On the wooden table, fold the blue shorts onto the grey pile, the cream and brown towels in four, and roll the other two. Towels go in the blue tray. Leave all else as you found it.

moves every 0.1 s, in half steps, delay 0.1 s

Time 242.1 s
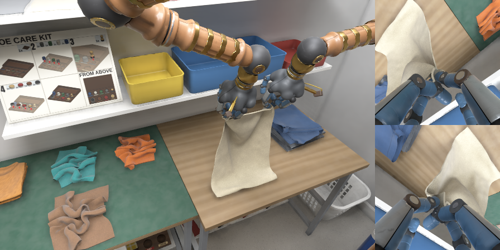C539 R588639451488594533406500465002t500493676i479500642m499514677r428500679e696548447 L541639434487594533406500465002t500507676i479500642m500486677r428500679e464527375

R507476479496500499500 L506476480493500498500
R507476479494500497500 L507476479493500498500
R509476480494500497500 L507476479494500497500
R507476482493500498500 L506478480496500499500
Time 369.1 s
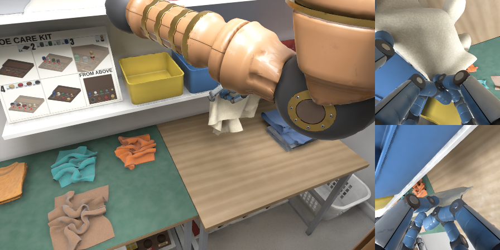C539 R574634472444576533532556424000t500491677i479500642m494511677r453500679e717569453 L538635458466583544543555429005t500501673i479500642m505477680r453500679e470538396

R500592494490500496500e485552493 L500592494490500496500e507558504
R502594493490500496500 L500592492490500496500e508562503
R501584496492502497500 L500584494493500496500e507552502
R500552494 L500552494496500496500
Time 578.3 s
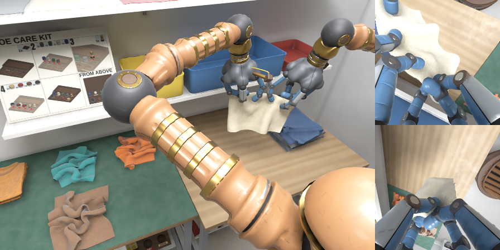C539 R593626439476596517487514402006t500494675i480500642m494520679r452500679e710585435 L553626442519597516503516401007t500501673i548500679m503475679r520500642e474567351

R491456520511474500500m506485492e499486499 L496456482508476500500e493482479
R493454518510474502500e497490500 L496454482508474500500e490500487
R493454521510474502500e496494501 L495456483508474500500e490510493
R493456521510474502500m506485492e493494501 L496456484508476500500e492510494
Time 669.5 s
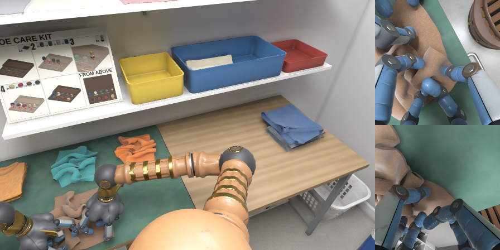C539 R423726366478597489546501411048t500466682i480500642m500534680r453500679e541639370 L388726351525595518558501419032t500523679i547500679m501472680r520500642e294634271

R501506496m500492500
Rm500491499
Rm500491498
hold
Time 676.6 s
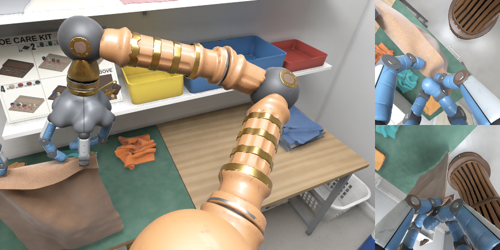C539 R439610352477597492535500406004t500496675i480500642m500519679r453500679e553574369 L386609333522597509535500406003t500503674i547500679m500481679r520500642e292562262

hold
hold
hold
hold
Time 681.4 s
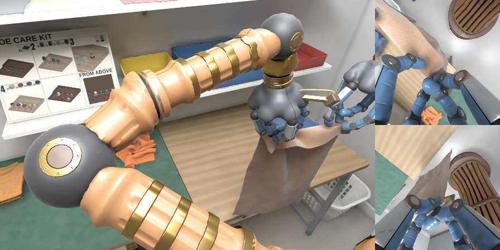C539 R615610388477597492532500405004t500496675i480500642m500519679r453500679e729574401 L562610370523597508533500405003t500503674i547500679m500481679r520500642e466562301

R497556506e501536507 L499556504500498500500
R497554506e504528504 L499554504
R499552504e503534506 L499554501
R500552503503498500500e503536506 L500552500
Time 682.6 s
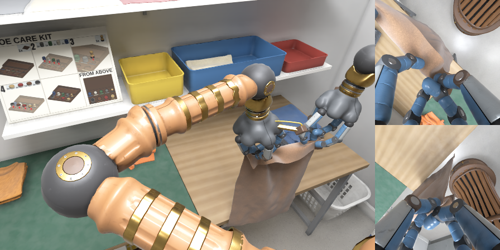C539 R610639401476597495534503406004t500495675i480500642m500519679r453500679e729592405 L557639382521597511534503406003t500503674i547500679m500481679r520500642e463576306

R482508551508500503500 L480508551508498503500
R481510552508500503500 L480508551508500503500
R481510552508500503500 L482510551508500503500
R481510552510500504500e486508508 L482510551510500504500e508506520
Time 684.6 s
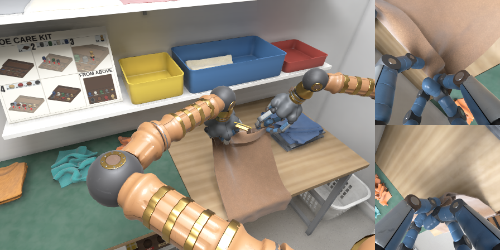C539 R590670456466591523532535412003t500495675i480500642m500518678r453500679e715610411 L537670436511591540533535412003t500502674i547500679m500480680r520500642e469597323

R484544541511500503500 L485542542510500504500
R485544542510500504500 L485542542510500504500
R484540541511500506500 L487540541511500503500e513534516
R485536539511500506500 L485538539511500503500e513528516
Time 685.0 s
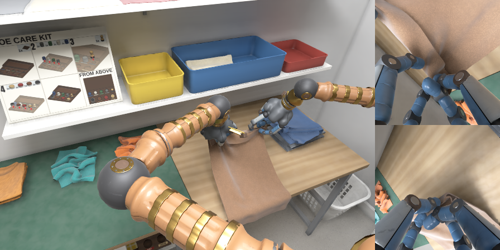C539 R586680466463588530532542415003t500495675i480500642m500518678r453500679e711617411 L534681447509588546531542415003t500502674i547500679m500480680r520500642e471605326

R487536535510500504500 L485536537511500503500
R488538537511502503500 L487538535511500503500
R487536538511502503500 L487536538510498504500
R485538537510500504500 L487536538510498504500
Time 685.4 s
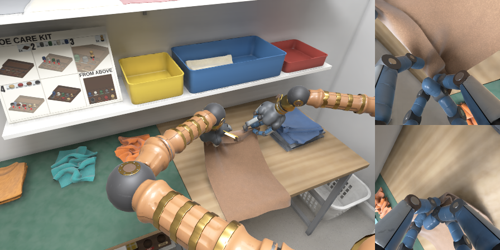C539 R583689475461585536530548418003t500495675i480500642m500518678r453500679e708623411 L530689456507585552530548418003t500502673i547500679m499480680r520500642e473611329

R487538538510500504500 L487538538511500503500e518530519
R487538538510500504500e473524501 L485538537510500504500
R487536538508500503500 L485536537508500503500
R487536538508500503500 L487536538507500502500
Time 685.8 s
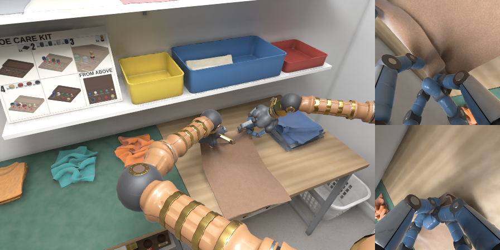C539 R579698485459582541529554421003t500495675i480500642m499518678r453500679e703628411 L527698465504582558529554421003t500502673i547500679m499480680r520500642e477617333

R485536537507502504500 L487536538507500502500
R484536538506502503500 L487538538507500502500
R485536539507500502500 L487536538507500502500e531528526
R487538538508500503500 L487536538507498502500e534524529
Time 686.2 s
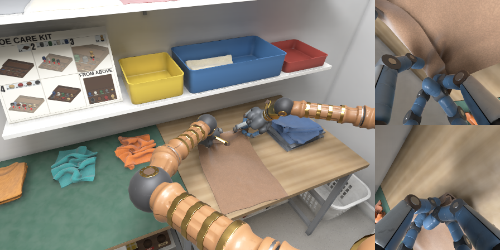C539 R576707494458579544528558423003t500495675i480500642m499518678r453500679e696633411 L523707475504579561528558423003t500502673i547500679m499479680r520500642e482624337

R487536538 L487534538508498503500
R488532534506500503500 L487534535
R493520518 L491520520504500501500
R499504504
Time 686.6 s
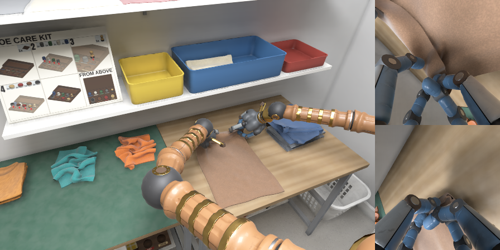C539 R573715503457577547528561426003t500495675i480500642m499518678r453500679e688637411 L520715483502577564528561426003t500501673i547500679m499479680r520500642e488630342

hold
L503496497
hold
hold
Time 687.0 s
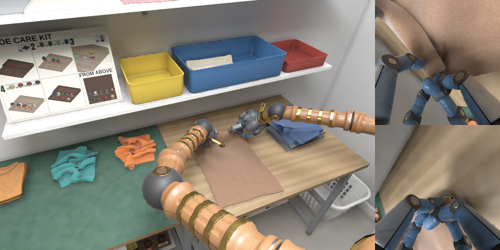C539 R572715503457577547528561426003t500495675i480500642m499518678r453500679e687638410 L520715483502576565527562426003t500501673i547500679m499479680r520500642e488630342

R500500500 L503498500
R500498500 L504498501
hold
R501498499
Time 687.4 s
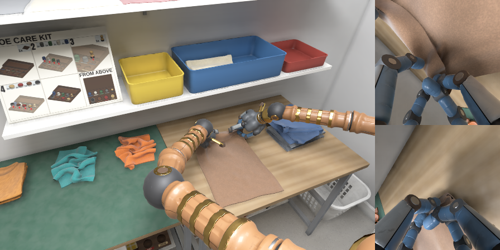C539 R572715503457577547528561426003t500495675i480500642m499518678r453500679e687638410 L520715484502576564527562426003t500501673i547500679m499479680r520500642e489630342

L500498497
R500498497
R500494494 L501496496
R504482487 L504482487497500500500
R507470482497500500500 L507468482
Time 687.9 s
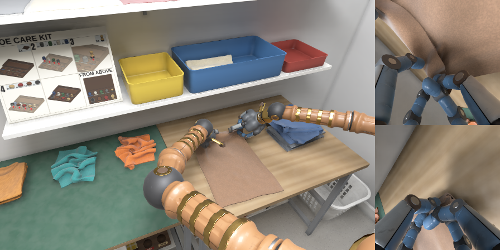C539 R572715503457577547528561426003t500495675i480500642m499518678r453500679e687638410 L520715484502577564527561426003t500501673i547500679m499479680r520500642e489630342

R510464479496500499500 L509464477496500499500
R509464475494500497500 L509464475496500499500e490476498
R510464468493500498500 L512464469494500497500
R513464462492500497500 L515466461492500497500
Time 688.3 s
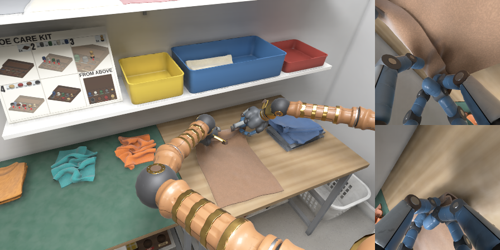C539 R574707498458579545528559424003t500495675i480500642m499518678r453500679e691635411 L522707479503578562528559424003t500501673i547500679m499479680r520500642e485626340

R516464459492500497500e517474506 L515464458492500497500
R516464456492500497500 L515464458490500496500
R516464456490500496500 L515464458489500497500e490474496
R515466458490500496500 L516464456489500497500e490470496
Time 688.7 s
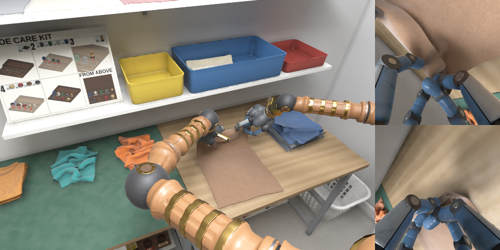C539 R578700489459582541529554421003t500495675i480500642m500518678r453500679e698629412 L525700470505582557530553421003t500502673i547500679m499479680r520500642e480621336

R516472454489500497500 L520472452490502496500e489478491
R519480448487500496500 L519480448490500496500e487486487
R520482444487498496500 L519484445487500496500e490486490
R520482444487498496500 L522482445487500496500e490484490
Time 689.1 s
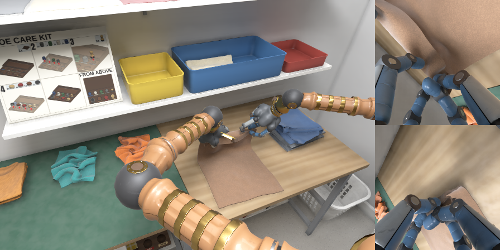C539 R582694478462586534530546417003t500495675i480500642m500518678r453500679e703625412 L530695459507586551531547417003t500502673i547500679m500480680r520500642e476615333

R519482445487500496500 L520482444487500496500e492486491
R519486445487500496500 L520486444486502494500e493488493
R519494448486500494500 L519494448486500494500
R518504449486500494500 L519504451487500496500
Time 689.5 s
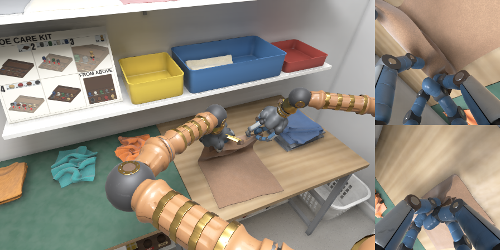C539 R586691466464590526532538413003t500495675i480500642m500518678r453500679e709622411 L534692446510590543532538413003t500502674i547500679m500480680r520500642e473611329

R516510451486500494500m500487494 L519508454486500494500
R518512452486500494500 L518510452484500496500
R518508452484500496500 L516510451484500496500e500500500
R518510452487500496500m500486493 L518510452487500496500e500500500
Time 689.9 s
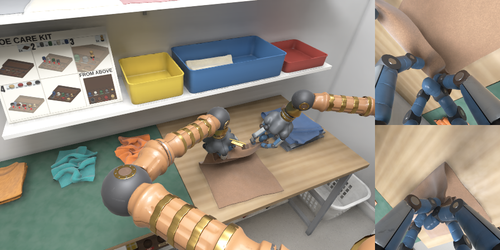C539 R590694455468593517533528410003t500495675i480500642m500518679r453500679e712623410 L538694436513593533534527410003t500502674i547500679m500480680r520500642e471611326

R515518458487498496500 L515518458487500496500e500512497
R513528462487498496500 L513528462487502496500e503520500
R513532465487500496500 L513532465487502496500e506516506
R513532465487500496500 L513532465487500496500
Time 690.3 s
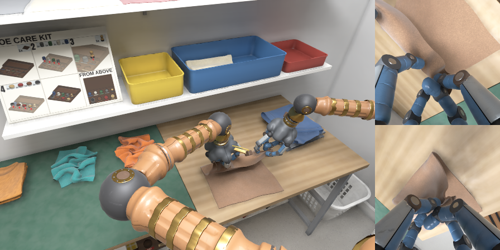C539 R594699445471595508534518408003t500496675i480500642m500518679r453500679e714625409 L541699426516596525534518408003t500503674i547500679m500480680r520500642e470612325

R513530465487500496500 L515530463489500494500
R513532465489500494500 L513532465490500496500
R510538468489500494500e493516498 L512538469489500497500
R509546472489500497500e490518498 L510546473487500496500
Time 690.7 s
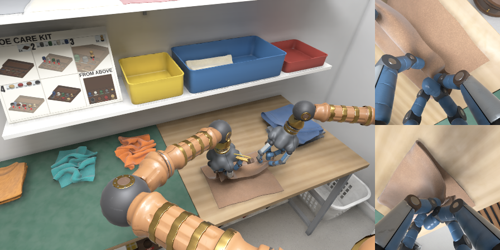C539 R597707438475597500534509406003t500496675i480500642m500519679r453500679e714629407 L544707419520597517534509407003t500503674i547500679m500480679r520500642e470617324

R509548475489500497500e490526496 L509548475487500496500
R510546476490500496500 L510544476490500496500
R506526483 L506526483
R502506493 L502506493
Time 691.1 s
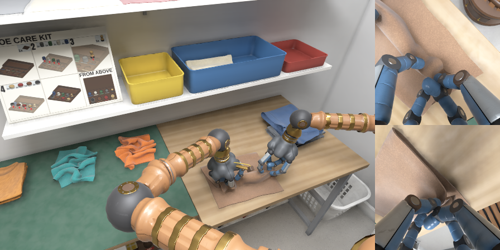C539 R599717432477597492534500406003t500496675i480500642m500519679r453500679e713634406 L547717413523597509535500406003t500503674i547500679m500481679r520500642e472623324

L500498497499500501500
hold
L501498499500500500500
L501498499
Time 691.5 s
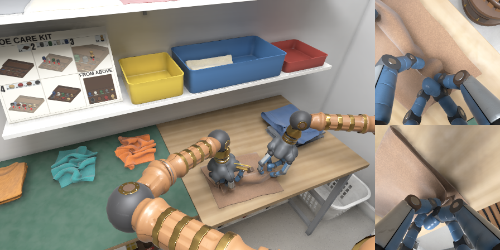C539 R599717432477597492534500406003t500496675i480500642m500519679r453500679e713635406 L546717413522597508535500406003t500503674i547500679m500481679r520500642e472624324

R503498494496500499500 L496498496497500500500
R506498486489500497500 L489498491490500496500
R509498480486500494500 L483498488486500494500e506500509
R510498476483500494500 L482500487483500494500e507500510
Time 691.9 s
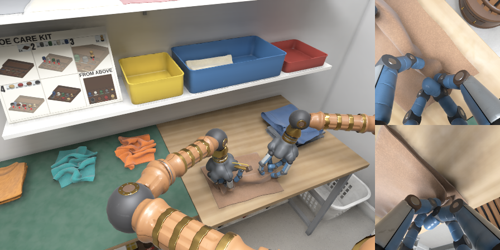C539 R599717430479597487534495406003t500496675i480500642m500519679r453500679e713635406 L545717412525597503535495406003t500503674i547500679m500481679r520500642e472624324

R510498476483500494500 L482500487483500494500e508504511
R513500479482500493500 L482500487483500494500
R512502483486500494500 L482502490484500496500
R506510494 L487510496m499514493
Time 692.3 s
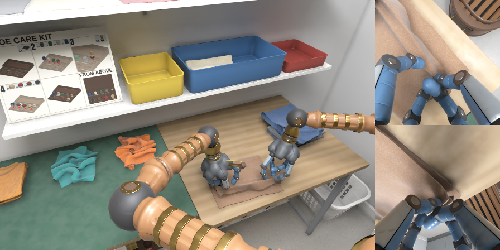C539 R601717425483595474534481408003t500496674i480500642m500519679r453500679e711635407 L541718409529595491534481408002t500503674i548500679m502482679r520500642e473624325

R504516501 L493516498
R504518501 L494516500
R504516501503500500500 L494514500503500503500m498514492
R504512501510500502500e506500497 L494512500511500506500
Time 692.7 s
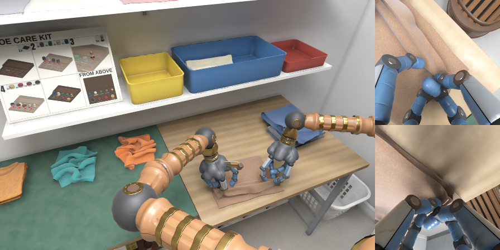C539 R601721425484595473534480408003t500497674i480500642m499519680r452500679e709638406 L540721409530595489534479408001t500503674i548500679m502482679r520500642e474626326

R504506501516500504500e516496496 L496508499515500507500
R506504500518500504500 L496504496518500507500
R506506500520500506500 L497506497518498507500
R506506500518500507500 L496506499518498507500e489496483
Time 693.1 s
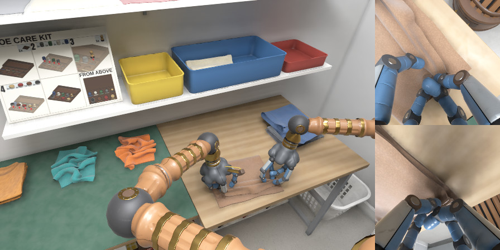C539 R601723425480597484534491406003t500497674i480500642m499519679r452500679e713637405 L540723409526597500534491406001t500503674i548500679m502482679r520500642e472627323

R506506500514500506500 L496504499514500506500
L496500499508500503500
L496500499
R504498501501500499500
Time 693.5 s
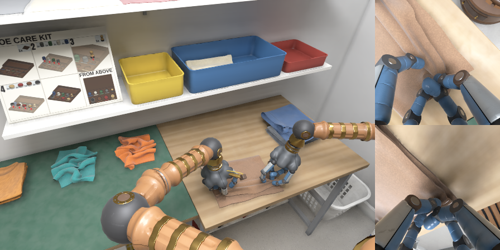C539 R601724425477597491535500406003t500497674i480500642m498519679r452500679e717639403 L540724410523597508534500406001t500503674i548500679m502482679r520500642e470626319

hold
R504500501 L496500499
R504506501 L496506499
R504508501 L496510499
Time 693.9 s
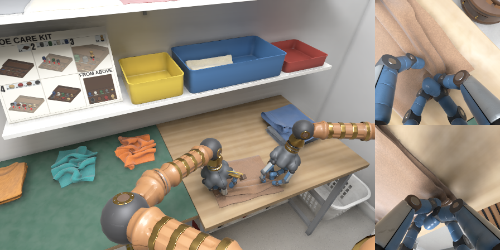C539 R601724426477597491535500406003t500497674i480500642m498519679r452500679e716638404 L540724410523597508534500406001t500503674i548500679m502482679r520500642e470626319

hold
hold
Lt500509504m498500500
Lt500510500
Lt500510500
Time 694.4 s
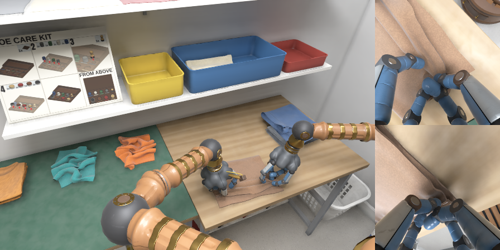C539 R601725426477597491534500406003t500497674i480500642m498519679r452500679e716639403 L540725410523597509534500406002t500504674i548500679m502482679r520500642e470627319

L499502499t500510500
Lt500511500i499500500
Lt500511500
Lt500512501
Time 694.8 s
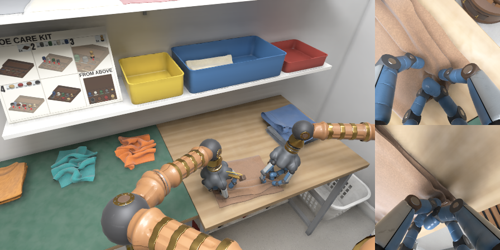C539 R601725426477597491534500406002t500497674i480500642m498519679r453500679e716639403 L540725410523597509535500406015t500518675i548500679m503483678r520500642e470627319

Lt500516502
Lt500517503
Lt500518503
Lt500519502m497499501
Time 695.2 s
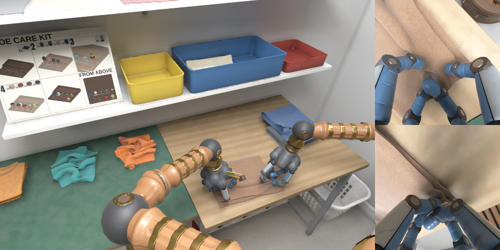C539 R601725426477597491534500406002t500497674i480500642m498519679r453500679e716639403 L540725410523597509535500406033t500536677i547500679m503484678r520500642e470627319

Lt500516501
Rt500498501m502495496
Rt500491504m502507500
hold
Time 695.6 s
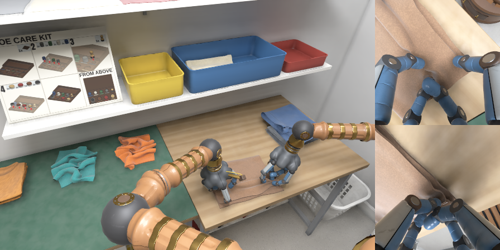C539 R601725426477597491534500406003t500496674i480500642m498519679r453500679e716639403 L540725410523597508535500406051t500555678i547500679m502484678r520500642e470627319

Rt500493504m502507500
Rm501507500
Rt500499501m501507499
R500500497m500507499
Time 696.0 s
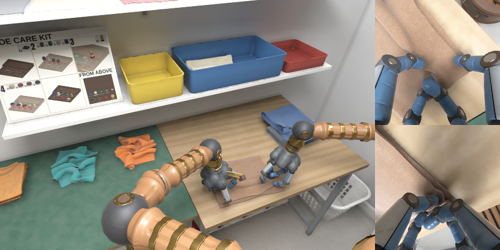C539 R601725426477597491534500406016t500489678i480500642m500525678r453500679e716639403 L540725410523597508535500406052t500556678i547500679m502484678r520500642e470627319

Rm500507499
Rm500508500
Rm500510501
Rm500511502
